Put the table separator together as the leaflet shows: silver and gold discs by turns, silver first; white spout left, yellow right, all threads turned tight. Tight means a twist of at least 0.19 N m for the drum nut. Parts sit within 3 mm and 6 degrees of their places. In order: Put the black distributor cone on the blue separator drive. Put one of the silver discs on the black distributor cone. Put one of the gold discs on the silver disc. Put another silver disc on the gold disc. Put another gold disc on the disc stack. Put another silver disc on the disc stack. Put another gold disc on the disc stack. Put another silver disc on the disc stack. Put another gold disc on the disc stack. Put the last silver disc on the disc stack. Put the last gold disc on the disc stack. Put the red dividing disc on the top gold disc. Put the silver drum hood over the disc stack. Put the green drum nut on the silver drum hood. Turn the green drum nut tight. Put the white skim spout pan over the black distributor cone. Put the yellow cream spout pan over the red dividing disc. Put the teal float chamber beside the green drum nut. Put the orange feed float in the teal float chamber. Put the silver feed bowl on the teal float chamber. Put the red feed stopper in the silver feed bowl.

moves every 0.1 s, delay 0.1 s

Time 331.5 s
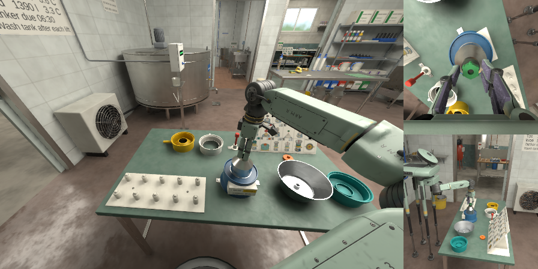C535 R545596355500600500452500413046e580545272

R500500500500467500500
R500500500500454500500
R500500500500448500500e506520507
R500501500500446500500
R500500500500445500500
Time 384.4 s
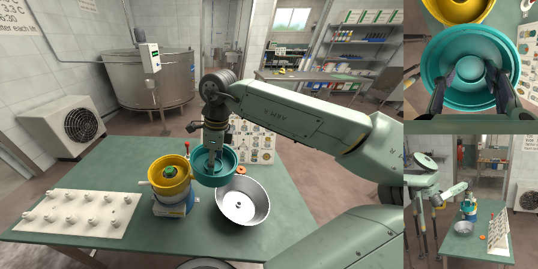C535 R507584328500600500525500597061e577541274

R445501507e473504553
R447502506500499500500e469503549
R450503506e468509547
R460503505501499501500e472507535
R470502504
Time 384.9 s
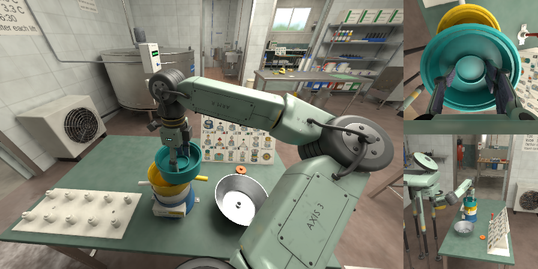C535 R477585331501600500523500597061e559543305

R484501502
hold
hold
hold
hold
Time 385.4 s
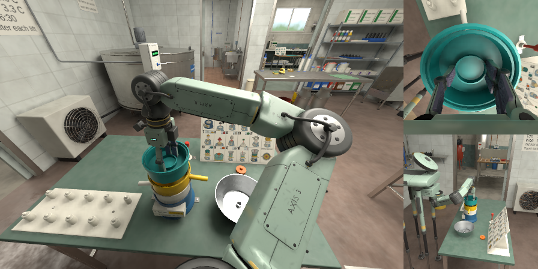C535 R471586332500600500523500597061e556543307

hold
R500502500
R500505500
R500509500
R500510500
R500510500
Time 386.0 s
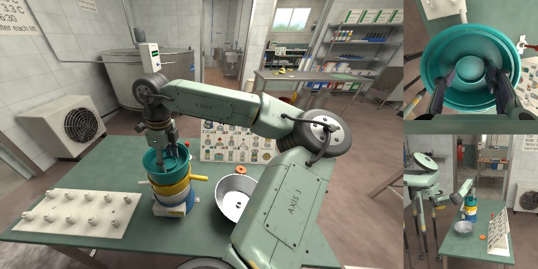C535 R471588332500600500523500597061e556544307

R500509500
hold
R500501500
hold
hold
